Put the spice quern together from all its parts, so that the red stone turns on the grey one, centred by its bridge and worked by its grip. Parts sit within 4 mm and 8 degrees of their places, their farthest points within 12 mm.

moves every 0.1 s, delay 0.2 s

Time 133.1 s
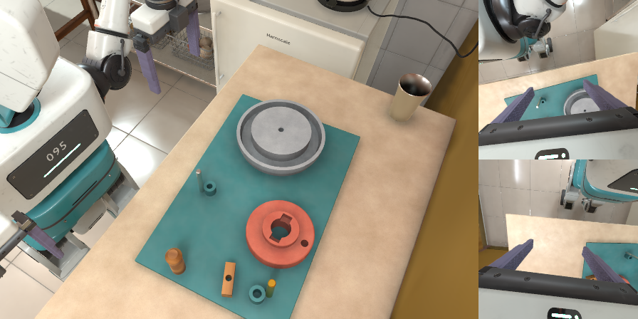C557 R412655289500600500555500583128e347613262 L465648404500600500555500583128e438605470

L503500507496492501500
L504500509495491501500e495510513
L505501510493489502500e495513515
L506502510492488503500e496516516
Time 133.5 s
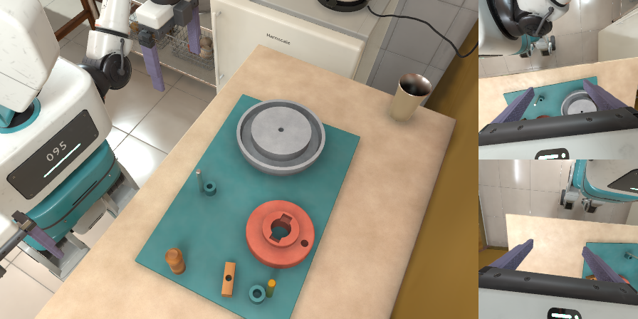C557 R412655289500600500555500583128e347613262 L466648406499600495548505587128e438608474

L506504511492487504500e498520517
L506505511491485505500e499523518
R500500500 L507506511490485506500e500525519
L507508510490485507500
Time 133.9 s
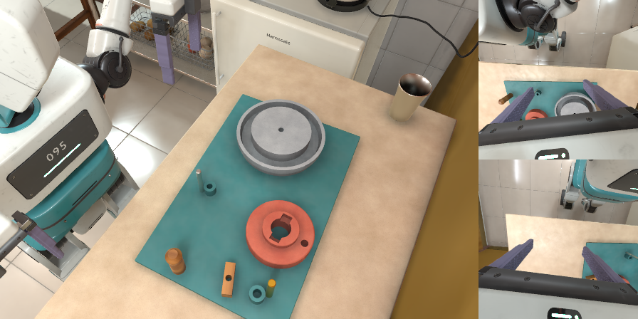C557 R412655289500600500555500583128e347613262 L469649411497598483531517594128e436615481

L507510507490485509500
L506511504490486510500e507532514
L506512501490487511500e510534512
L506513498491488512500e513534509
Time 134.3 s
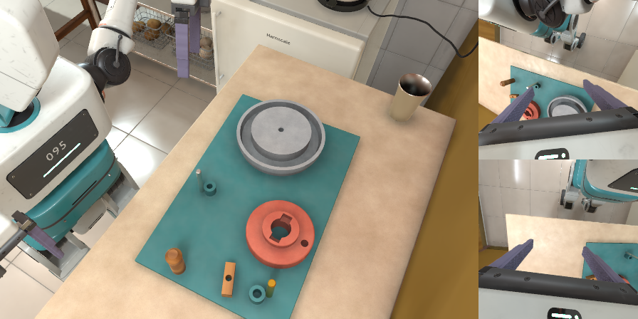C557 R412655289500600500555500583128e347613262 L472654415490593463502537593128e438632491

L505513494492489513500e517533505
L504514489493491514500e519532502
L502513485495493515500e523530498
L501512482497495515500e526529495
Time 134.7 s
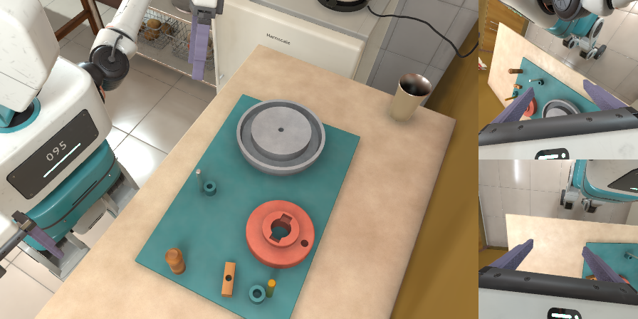C557 R412655289500600500555500583128e347613262 L474659413481583448477548585128e445647493

L499511478498496514500e529524490
L497510475501497513500e530518487
L496509474503498512500e529512485
L494507474505498511500
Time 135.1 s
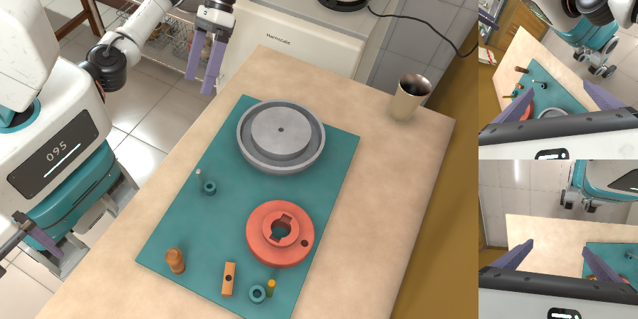C557 R412655289500600500555500583128e347613262 L474664406469575442462546580128e454656491

L493506474507498509500e528505479
Re500499500 L494506471509497508500e528497477
L496504467511493507500e526489475
L498503460514488507500e529482469
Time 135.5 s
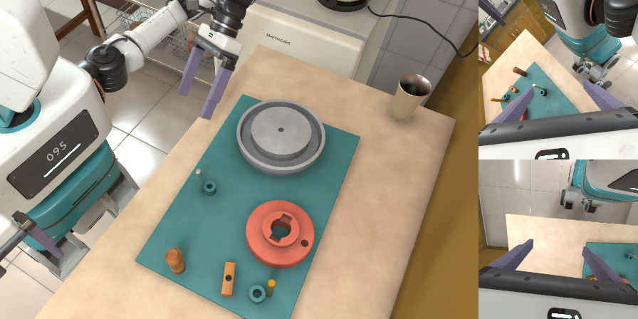C557 R412655289500600500555500583128e347613262 L472668393457574448452530582128e470660481

L499504461515486504500e525478469
L499505467514486502500e518477473
L500504471513486500500e513475476
L501504474512485498500e508472478
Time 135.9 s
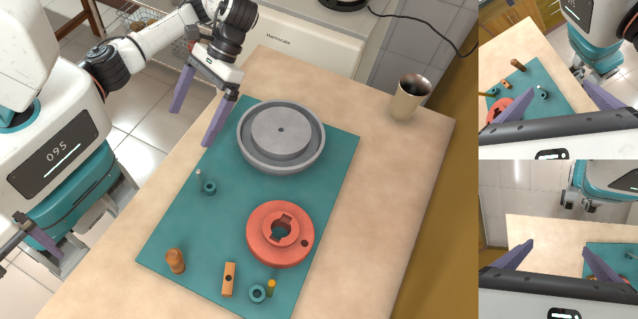C557 R412656289500600500555500583128e347613262 L471669378458580456438511578128e479653470

L502505478511485497500e504472480
L503505482510485496500e502474481
L505504485509486496500e499474483
L506504488508487495500e497475486
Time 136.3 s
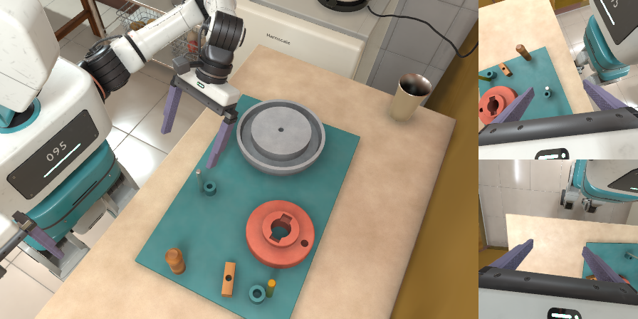C557 R412655289500600500555500583128e347613262 L471672367469588465423498563128e483641460

L506503491507487495500e496478488
L506502493505489495500e495481490
L506501494504491496500e495484492
L505501496503492497500e495487494
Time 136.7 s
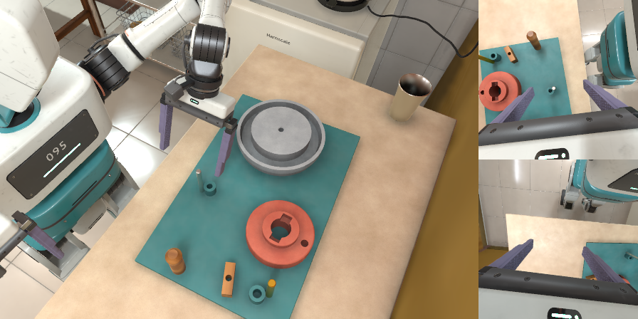C557 R412655289500600500555500583128e347613262 L473673361482594472411496545128e482630453

L504501497502494497500e496491496
L502500499501497498500e498495498
L501500500
hold
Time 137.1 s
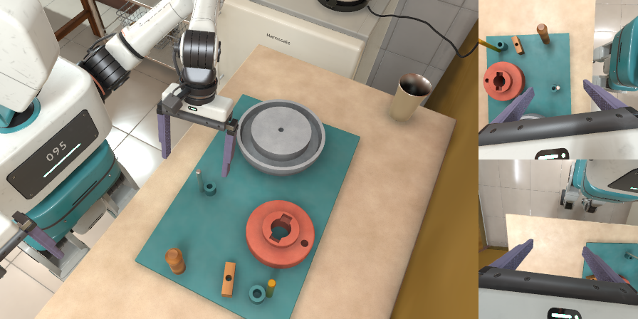C557 R412656289500600500555500583128e347613262 L476674359490596475406499533128e480624450

hold
hold
L500505500500500500460
L500512500500500499460
L500521500500500500460
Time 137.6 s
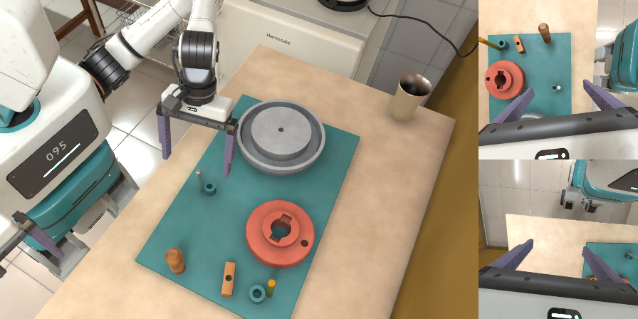C557 R412655289500600500555500583128e347613262 L476674359491596475405500532128e480624450

L501527499500499500500
L501526499500499500460
L500522500500500500460
L500516500500500500465
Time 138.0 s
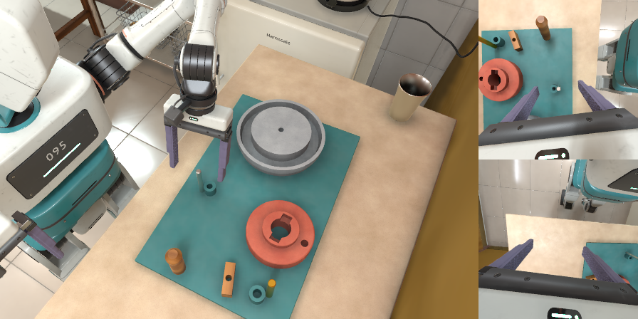C557 R412655289500600500555500583128e347613262 L476684359492597475405500532081e482627450

L500509500e499500500
L500504500
hold
hold
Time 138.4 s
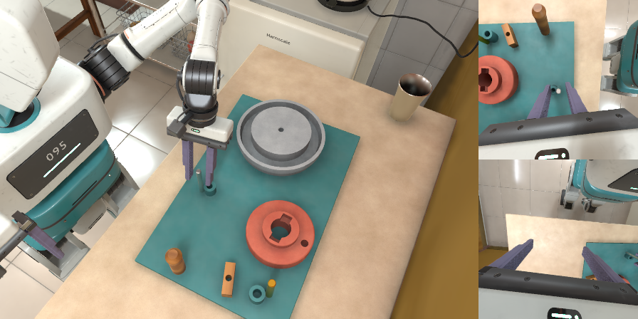C557 R412656289500600500555500583128e347613262 L476690359492597476405500532038e483629451

L500500500500500500462
hold
hold
hold
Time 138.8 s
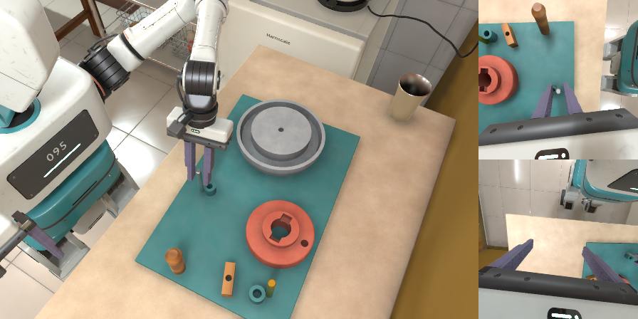C557 R412655289500600500555500583128e347613262 L476690359492597475405500532011e483628451

L500497500
L500492500
L501482500
L501471501
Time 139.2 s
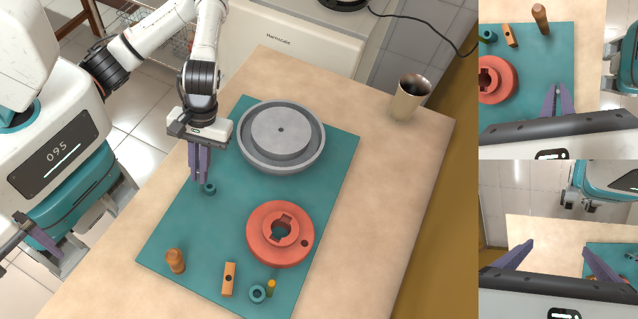C557 R412655289500600500555500583128e347613262 L476689359492597475405500532011e482628451

L509467506500499499500
L522471516500497499500
L533480525500495500500e495505516
L540490529500494500500e495508518
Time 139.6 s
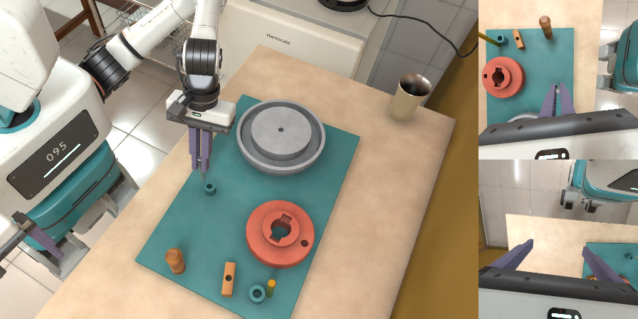C557 R412655289500600500555500583128e347613262 L479677361493597475405501530011e481626451

L542496531500494500500
L543497531501494500500
L543497531501493500500
L543497531501493499500
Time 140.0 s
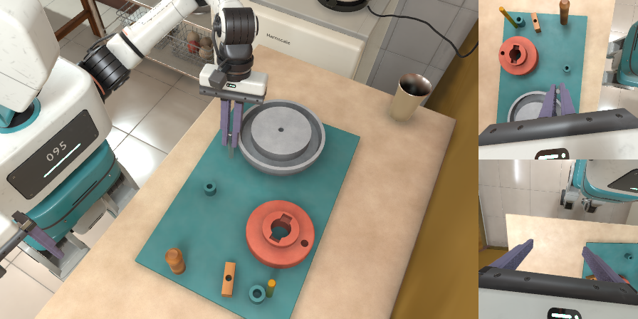C557 R412655289500600500555500583128e347613262 L499672376494596474402499521011e479631460

L542497531501494499500e498505506
L541497530500494499500e499503504
L537499526500494499500e500502502
L528504521501496499500
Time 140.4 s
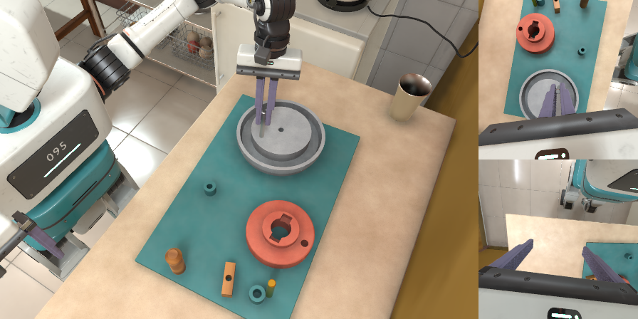C557 R412655289500600500555500583128e347613262 L518670389497596474401500511011e479635463

L518507513501497499500
L508508505
L502506501
hold
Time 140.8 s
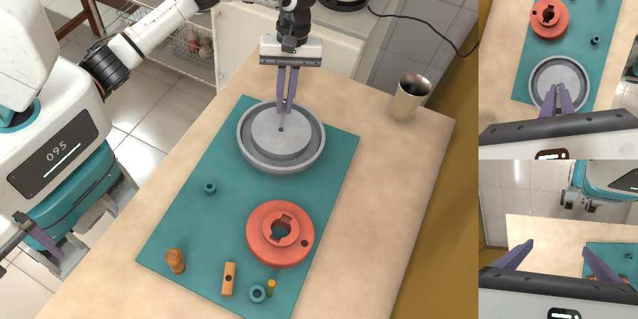C557 R412655289500600500555500583128e347613262 L527673396498597474400500506010e479636463

hold
L500500499
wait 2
L500503500
L500506500499500501500
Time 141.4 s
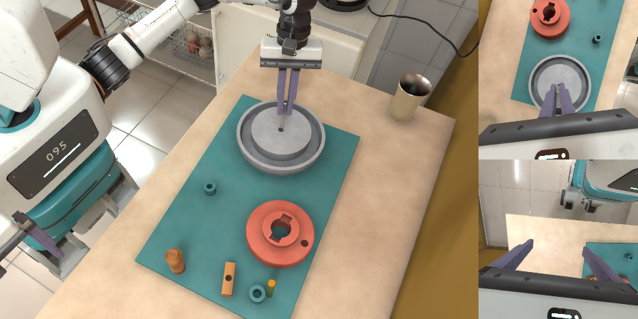C557 R412655289500600500555500583128e347613262 L527674396499597474400500506010e479636464

L500508500
L500509500
L500511501501500500500
L500513501501500501500
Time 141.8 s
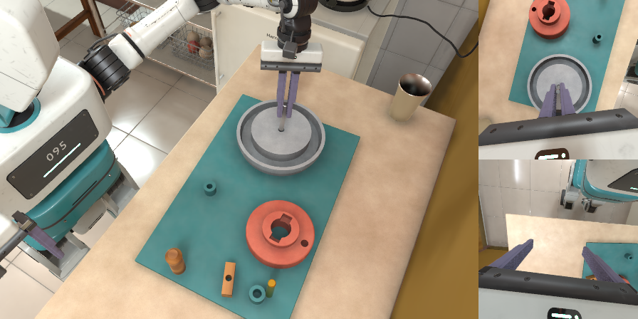C557 R412655289500600500555500583128e347613262 L527677396498596474400499506010e479638465

L500519502
L500523502
L500528502502500502500
L501532502
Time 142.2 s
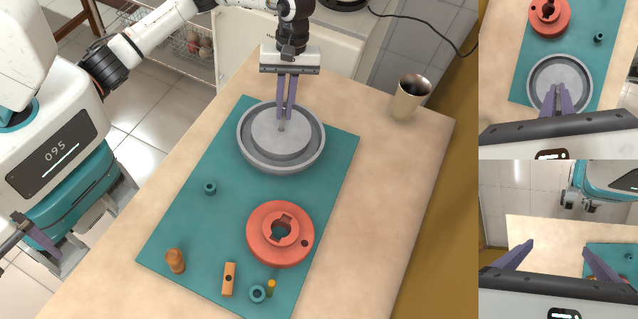C557 R412655289500600500555500583128e347613262 L527678396499596473400501506010e479639465

L501530502
L501527503502500503500
hold
hold
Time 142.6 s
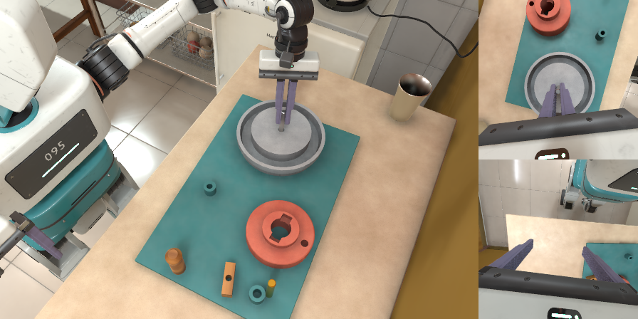C557 R412656289500600500555500583128e347613262 L527683396499596473400501507010e479641466

hold
L501522503503500503500
L501524503
L501524504
L501524504503499503500
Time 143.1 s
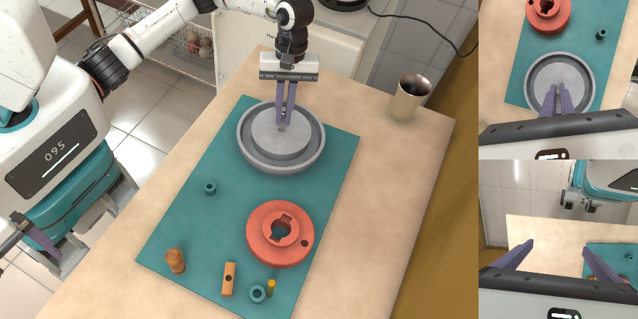C557 R412655289500600500555500583128e347613262 L527684396498596474400500507010e479641466

hold
hold
hold
L500515503502500501500
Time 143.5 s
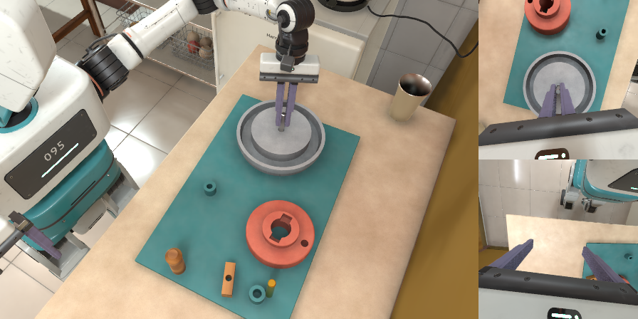C557 R411655289500600500555500583128e347613262 L527684395498596474400500507011e480641466

L500507502500500500500
L500502501e498497501
L500498500
hold
hold
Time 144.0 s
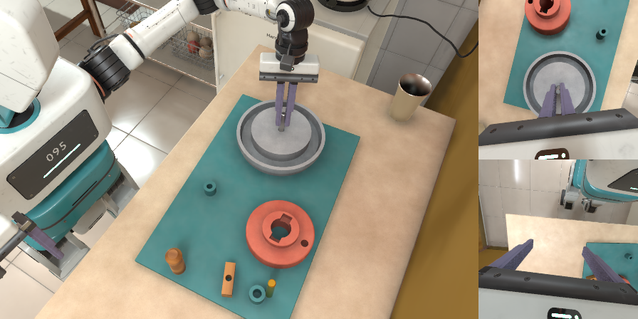C557 R412656289500600500555500583128e347613262 L527684396498596473400500507010e479641466

hold
hold
L500498500500500500519
hold
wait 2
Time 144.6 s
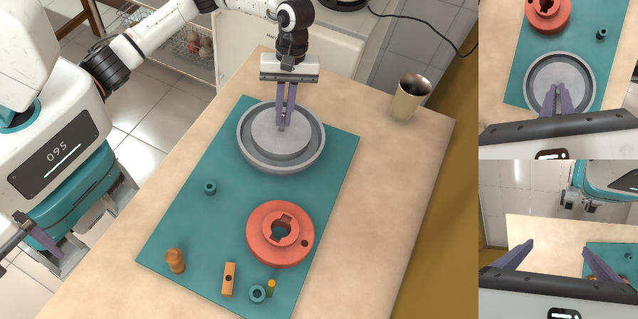C557 R412655289500600500555500583128e347613262 L527684396498596473400500507010e479641466

hold
hold
L500498500
L499493500
L499484497
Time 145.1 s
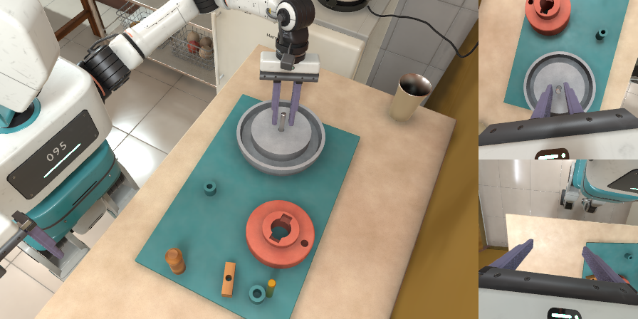C557 R412655289500600500555500583128e347613262 L527684396498596473400500507029e479640466

L500475491
L499479478501500500540
L497493461501500500540
L497505451500500500540
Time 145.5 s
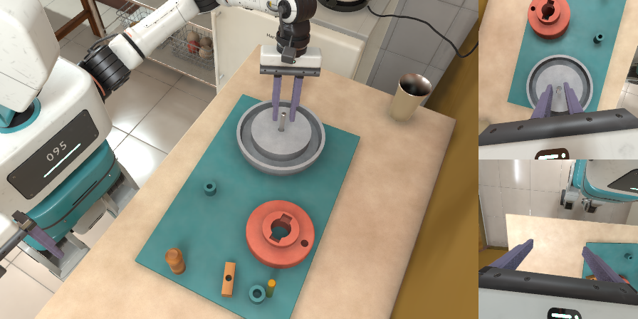C557 R412655289500600500555500583128e347613262 L527677394498596473400500507029e480637463

L497509448499500500540e510488469
L497510449499500500540
L497510449500500500540
L497510448500500500540
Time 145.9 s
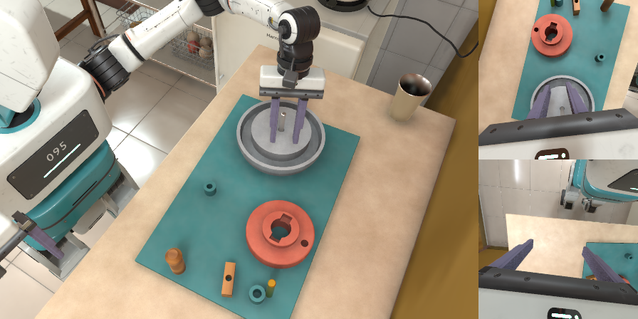C557 R412655289500600500555500583128e347613262 L525677371498597474400499507062e485630446

L497510448
L497510450
L496509451e501497459
L497510457
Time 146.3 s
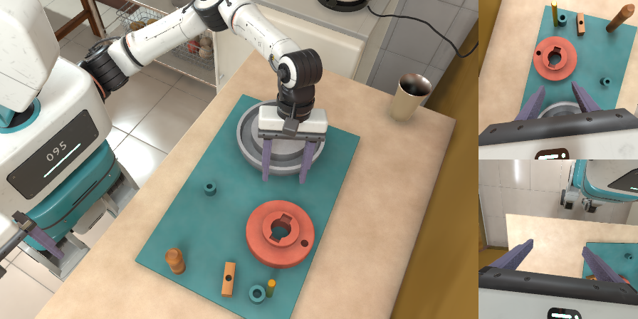C557 R412655289500600500555500583128e347613262 L524682348497597475400499507069e489629427

L498512469
L499511482
L500509492
L501506498
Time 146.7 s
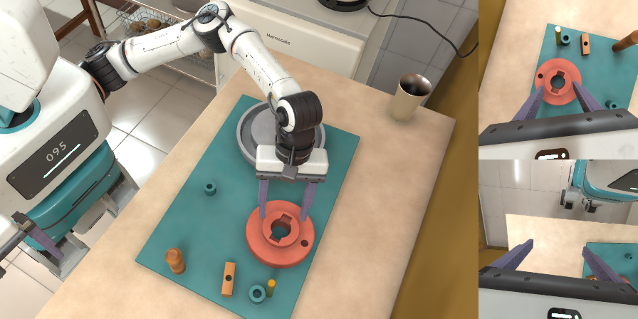C557 R412655289500600500555500583128e347613262 L522687331497597475400499507097e489629414

L500503500
hold
hold
L501504500
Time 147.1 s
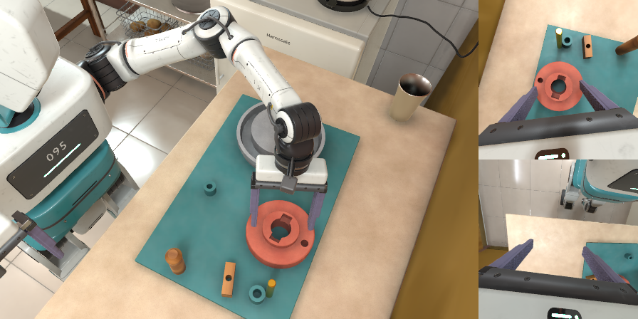C557 R412655289500600500555500583128e347613262 L522689330497597474400499507109e489630414

L501510500500499499500
L501515501
L500516501
L500512500
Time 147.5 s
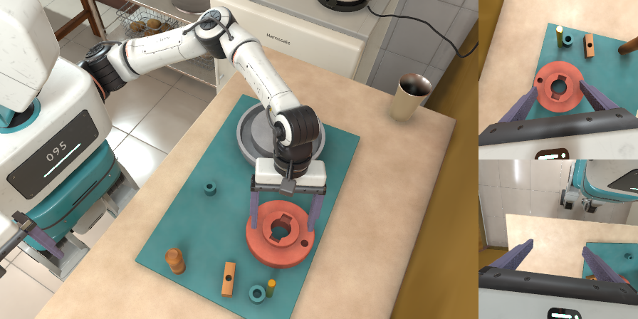C557 R412655289500600500555500583128e347613262 L522692330499597474400500506109e490631415

L500508500
L500504500
hold
hold
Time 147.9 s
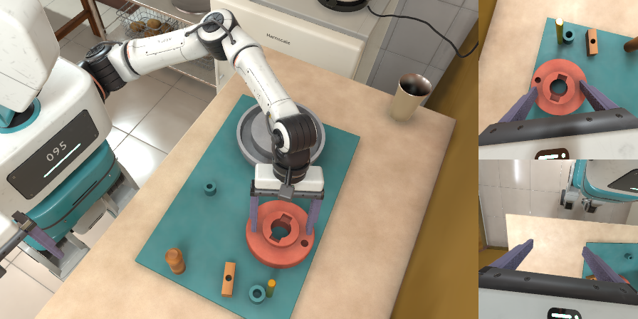C557 R412655289500600500555500583128e347613262 L522696330498597474400500506109e491633415

L500500500500500500460
L500500500500500500460
L500500500500500500460
hold
L500500500500500500460
L500500500500500500460
L501499500500500500490
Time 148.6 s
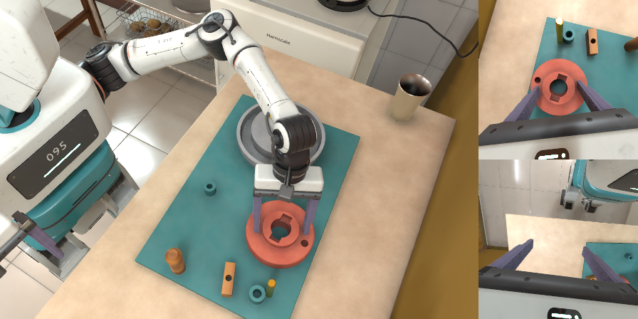C557 R412655289500600500555500583128e347613262 L522697330498597474400500506083e491633415

L501495500500500500490
L501488500499500500490
L500474503499500500500
L499461507
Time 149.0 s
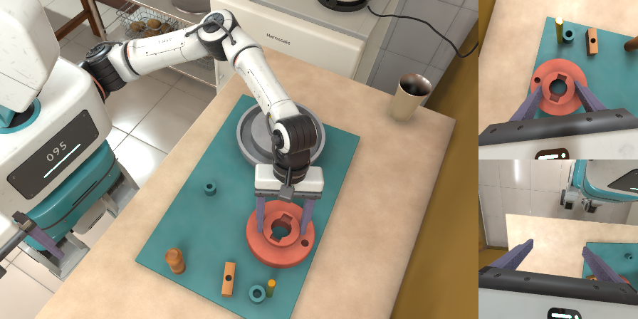C557 R413656289500600500555500583128e347613262 L523696331498597475400500506083e490633415

L499454520
L501457533
L503466542e494489535
L502475547e494493538
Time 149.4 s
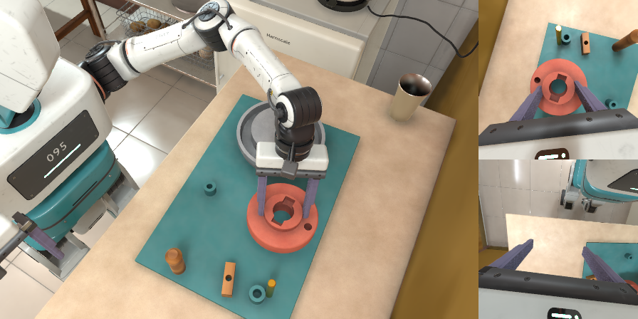C557 R413655289500600500555500583128e347613262 L523680339498597474400500506083e488627422

L502478548e493497538
L502478548e493499535
L502477548e492501534
L502478548e491502532
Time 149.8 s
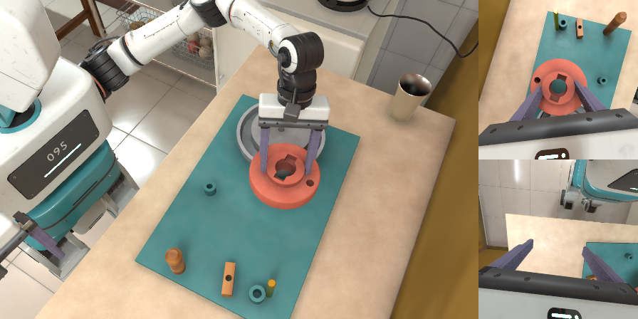C557 R413656289500600500555500583128e347613262 L524672357498597474400500506083e486626434

L502478547e490502529
L502478547e489503527
L502479548e489504525
L502484546e491506522
